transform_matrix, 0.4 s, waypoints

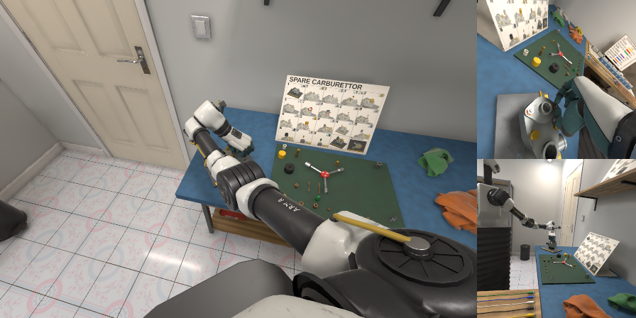R 542 -284 98, -3 -4 -100, -61 -79 5, 0, tips 12 36 107, 20 56 109, 6 45 63, -10 43 56, -22 42 51. Base. Head -26 49. Camera 71 -38 694, 58 -28 -76, -43 -90 0
matrix: 0.791 -0.611 -0.029 0.542 -0.612 -0.790 -0.043 -0.284 0.003 0.052 -0.999 0.098; gripper: 0.000; thumb: 0.012 0.036 0.107; index: 0.020 0.056 0.109; middle: 0.006 0.045 0.063; ring: -0.010 0.043 0.056; little: -0.022 0.042 0.051
base: 0.000 0.000 0.000
head: -0.448 0.851

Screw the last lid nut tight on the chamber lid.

matrix: 0.791 -0.611 -0.031 0.540 -0.612 -0.790 -0.039 -0.282 -0.001 0.049 -0.999 0.096; gripper: 0.010; thumb: 0.015 0.029 0.107; index: 0.018 0.064 0.108; middle: 0.006 0.044 0.067; ring: -0.010 0.040 0.059; little: -0.022 0.041 0.053
base: 0.000 0.000 0.001
head: -0.446 0.851
